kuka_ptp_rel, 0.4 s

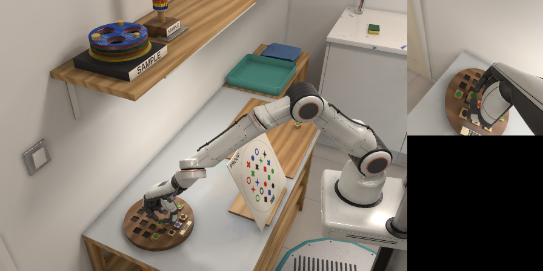R joints -20 42 87 -40 27 59, 761 233 822, -3 17 -99, 96 -28 -8, 9, tips 24 43 154, 25 84 157, 9 62 97, -14 58 86, -30 57 78. Torso joints 485. Base. Camera 368 1173 1971, 18 -78 -60, -98 -22 -2

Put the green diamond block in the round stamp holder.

PTP_REL {A1 -0.09, A2 0.51, A3 -0.10, A4 -0.54, A5 -0.36, A6 0.84}
GRIP(6.1)
